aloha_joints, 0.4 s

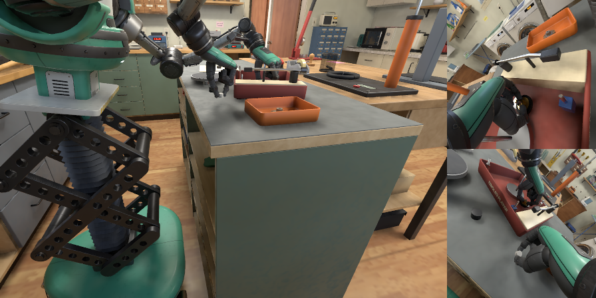R joints 108 41 -107 138 47 -76 93, 387 -27 892, 2 1 -100, 97 24 2, 2, tips 15 35 124, 16 59 125, 6 45 63, -10 43 56, -22 42 51. L joints 50 20 -27 90 57 -81 -30, 582 75 882, 6 -5 -100, -48 87 -7, 4, tips 18 -33 106, 18 -58 108, 6 -45 62, -10 -43 56, -22 -41 51. Torso joints 214. Base. Camera 233 -687 1057, 21 86 -47, 97 -24 1
[0.877, 0.355, -0.464, 1.566, 0.989, -1.419, -0.526, 0.04, 0.018, -0.033, 0.106, 0.018, -0.058, 0.108, 0.006, -0.045, 0.062, -0.010, -0.043, 0.056, -0.022, -0.041, 0.051, 1.888, 0.708, -1.871, 2.410, 0.814, -1.318, 1.615, 0.02, 0.015, 0.035, 0.124, 0.016, 0.059, 0.125, 0.006, 0.045, 0.063, -0.010, 0.043, 0.056, -0.022, 0.042, 0.051, 0.214, 0.000, 0.000, 0.000]

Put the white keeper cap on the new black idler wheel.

[0.876, 0.355, -0.465, 1.564, 0.989, -1.417, -0.528, 0.00, 0.018, -0.039, 0.103, 0.020, -0.050, 0.104, 0.007, -0.044, 0.063, -0.010, -0.043, 0.056, -0.022, -0.041, 0.051, 1.899, 0.712, -1.852, 2.412, 0.841, -1.324, 1.604, 0.00, 0.017, 0.048, 0.120, 0.018, 0.046, 0.121, 0.006, 0.045, 0.062, -0.010, 0.043, 0.056, -0.021, 0.041, 0.052, 0.214, 0.000, 0.000, 0.000]
